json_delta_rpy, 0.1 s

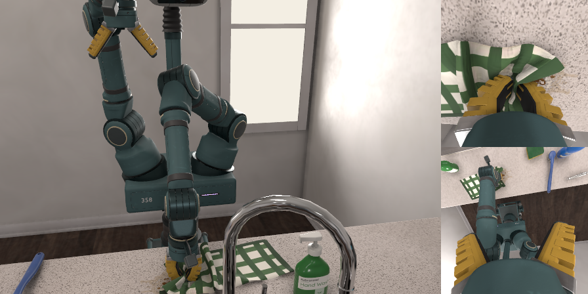R 444 -138 522, 0 0 -100, 0 -100 0, 87. L 566 -33 14, 0 -1 -100, -5 -100 1, 6. Camera 1304 -86 625, -92 18 -35, 19 98 0

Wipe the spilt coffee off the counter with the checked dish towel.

{"left": {"position": {"x": -3.2, "y": -11.3, "z": -0.1}, "grip": 0.08}}
